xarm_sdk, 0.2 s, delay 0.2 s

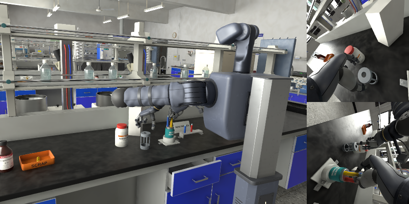R 520 79 965, 57 9 -82, -14 99 1, 2, tips 14 34 124, 16 58 126, 6 45 63, -10 43 56, -22 42 51. L 492 265 937, 0 0 -100, -64 -77 0, 72, tips 15 -3 125, 24 -90 126, 7 -91 125, -10 -40 66, -22 -39 59. Base. Camera -737 733 1372, 90 -37 -21, -37 -93 5
right.set_servo_cartesian([519.6, 79.2, 965.2, 179.3, 35.2, -172.4])
right.set_gripper_position(19)
right.move_thumb(13.6, 34.5, 123.8)
right.move_index(16.1, 57.9, 125.7)
right.move_middle(6.4, 45.3, 63.1)
right.move_ring(-10.1, 43.1, 55.9)
right.move_little(-21.8, 42.1, 50.5)
left.set_servo_cartesian([492.2, 264.9, 936.9, -179.8, -0.1, -39.5])
left.set_gripper_position(638)
left.move_thumb(14.8, -3.5, 124.6)
left.move_index(24.0, -90.5, 125.5)
left.move_middle(6.5, -90.5, 125.4)
left.move_ring(-9.8, -40.3, 65.9)
left.move_little(-21.7, -38.9, 59.2)
base.move(0.0, 0.0, 0.0)

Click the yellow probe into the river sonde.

right.set_servo_cartesian([519.4, 79.2, 965.9, 179.4, 35.2, -172.3])
right.set_gripper_position(57)
right.move_thumb(13.5, 30.7, 123.9)
right.move_index(16.1, 61.7, 126.0)
right.move_middle(6.3, 44.8, 62.4)
right.move_ring(-10.2, 43.2, 55.8)
right.move_little(-21.5, 41.5, 51.0)
left.set_servo_cartesian([491.7, 265.1, 923.7, -179.8, -0.1, -39.5])
left.set_gripper_position(400)
left.move_thumb(16.0, -28.3, 122.7)
left.move_index(22.7, -76.1, 125.6)
left.move_middle(6.5, -76.6, 124.2)
left.move_ring(-9.8, -40.3, 63.5)
left.move_little(-21.2, -39.2, 58.9)
base.move(0.1, 0.0, 0.0)
